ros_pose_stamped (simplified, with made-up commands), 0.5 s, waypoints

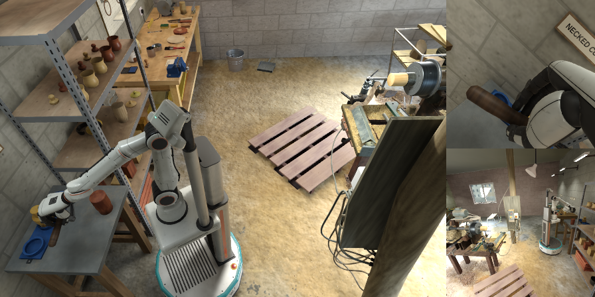R 563 -120 264, 22 -13 -97, 91 -34 25, 26, tips 22 39 176, 30 87 178, 6 86 178, -17 82 173, -39 84 155. Base. Camera 118 832 1387, -29 -63 -72, -88 47 -5
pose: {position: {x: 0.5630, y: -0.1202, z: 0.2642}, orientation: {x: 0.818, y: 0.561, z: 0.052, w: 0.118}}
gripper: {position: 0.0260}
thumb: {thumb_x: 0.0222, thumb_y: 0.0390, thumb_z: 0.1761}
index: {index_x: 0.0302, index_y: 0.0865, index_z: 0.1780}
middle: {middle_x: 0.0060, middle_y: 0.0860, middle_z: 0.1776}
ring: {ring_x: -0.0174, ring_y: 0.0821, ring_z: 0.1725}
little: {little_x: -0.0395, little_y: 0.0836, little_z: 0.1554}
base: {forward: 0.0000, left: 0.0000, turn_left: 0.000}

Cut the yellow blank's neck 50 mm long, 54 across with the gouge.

pose: {position: {x: 0.5482, y: -0.0877, z: 0.3270}, orientation: {x: 0.854, y: 0.511, z: 0.027, w: 0.096}}
gripper: {position: 0.0113}
thumb: {thumb_x: 0.0202, thumb_y: 0.0660, thumb_z: 0.1681}
index: {index_x: 0.0287, index_y: 0.0706, index_z: 0.1726}
middle: {middle_x: 0.0064, middle_y: 0.0783, middle_z: 0.1743}
ring: {ring_x: -0.0169, ring_y: 0.0780, ring_z: 0.1709}
base: {forward: 0.0002, left: 0.0000, turn_left: -0.001}
